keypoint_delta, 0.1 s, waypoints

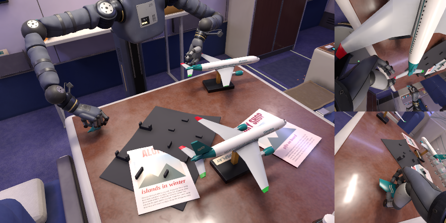R -346 693 787, 4 100 0, 100 -4 5, 19, tips 17 22 106, 17 67 108, 7 44 66, -10 41 58, -22 41 53. L 67 585 1136, -64 9 -76, -8 -100 -5, 12, tips 15 -34 125, 24 -60 126, 6 -60 125, -10 -40 66, -21 -39 60. Base. Camera 1444, -4 62 78, 100 7 0

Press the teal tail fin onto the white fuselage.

R498495500508499500499499499t500501499i500497499m500500501r500500501l501500501 L499501500502495499503504499t500500500i500500500m500500500r500499498l500500500 B500500500
